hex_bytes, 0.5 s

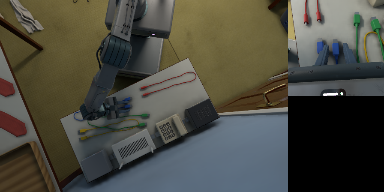R -98 1071 69, 73 67 14, 19 0 -98, 34. Camera 1938, 0 99 12, 100 0 0

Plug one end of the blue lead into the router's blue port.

7FF8008007F87FF7F6FFF
